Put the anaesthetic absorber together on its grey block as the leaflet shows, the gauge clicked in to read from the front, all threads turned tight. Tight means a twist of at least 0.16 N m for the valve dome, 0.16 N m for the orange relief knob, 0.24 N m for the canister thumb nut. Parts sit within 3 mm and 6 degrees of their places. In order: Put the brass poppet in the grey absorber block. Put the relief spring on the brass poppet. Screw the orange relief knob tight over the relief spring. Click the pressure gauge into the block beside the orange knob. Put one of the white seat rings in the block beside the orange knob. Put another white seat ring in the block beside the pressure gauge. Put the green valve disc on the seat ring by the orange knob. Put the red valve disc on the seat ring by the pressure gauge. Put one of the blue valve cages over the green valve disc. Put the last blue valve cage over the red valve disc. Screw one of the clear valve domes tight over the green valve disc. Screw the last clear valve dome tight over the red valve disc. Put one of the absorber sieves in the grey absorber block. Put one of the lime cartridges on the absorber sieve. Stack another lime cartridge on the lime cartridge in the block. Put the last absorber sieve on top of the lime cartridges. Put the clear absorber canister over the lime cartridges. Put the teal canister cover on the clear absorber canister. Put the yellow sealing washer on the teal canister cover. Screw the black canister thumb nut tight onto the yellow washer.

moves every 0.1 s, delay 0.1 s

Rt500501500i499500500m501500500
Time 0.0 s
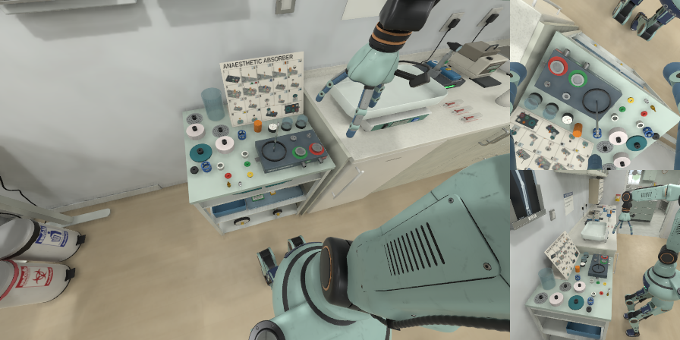C558 R561575346500600501406501465142t500418647i571541647m429541647e544504261 E480559

R500498500t500512500i490494500m510494500
R499494500
R495494500t500510499i491495499m509495499
R490499499500499500500t500507499i491495499m509495499
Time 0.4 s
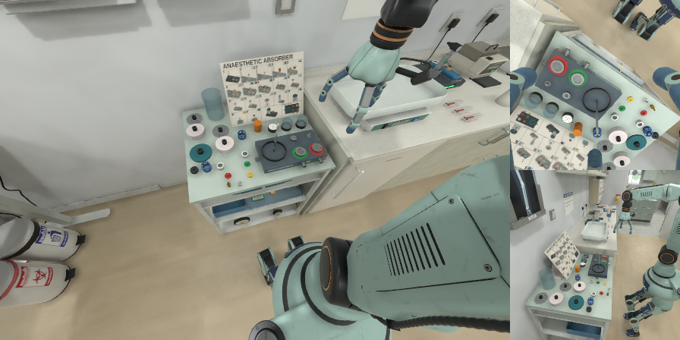C558 R560573346500600501406501466123t500430647i560535647m440535647e544504260 E480559

R485506498t500506500i490495500m510495500
R482512497500498500500t500505500i490494500m510494500
R481516498t500506500i489494500m511494500
R481517498500499500500t500507500i490494500m510494500
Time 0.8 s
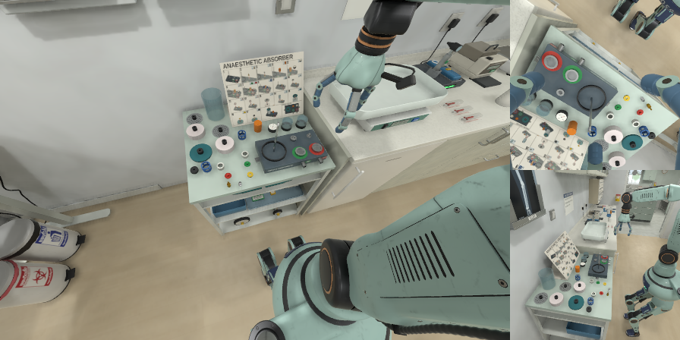C558 R553578345501600501407501463099t500438646i548528647m452528647e544503259 E480559

R480518498500498500500t500508500i490494500m510494500
R480518497500498501500t500509500i490494500m510494500
R480518497500498501500t500509500i490494500m510494500
R480517497t500509500i490494500m510494500
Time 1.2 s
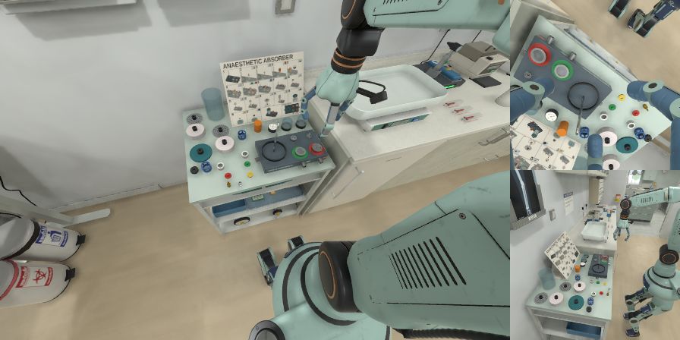C558 R544586344501600501408501461073t500449646i536521647m464521647e545503259 E480559

R480517498500498500500t500511500i490494500m510494500
R479518498t500512500i489494500m511494500
R479518498500499501500t500512500i489494500m511494500
R480518498500498501500t500512500i495497500m505497500
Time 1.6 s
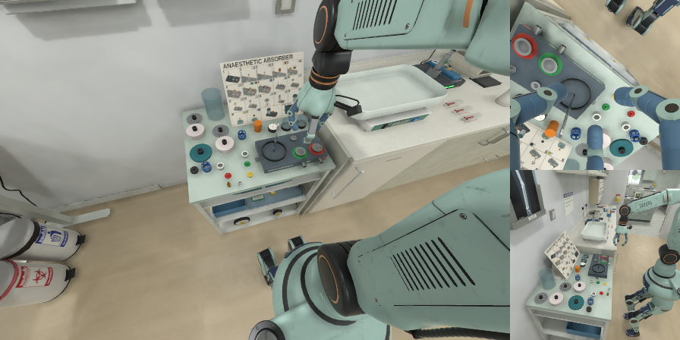C558 R535594343501600500409501459044t500463647i523514647m477514647e546504261 E480559

R480518497t500512500i495497500m505497500
R480518497500498500500t500511500
R480518498t500508497i487492494m513492494
R479518498500498501500t500504500i499499500m501499500
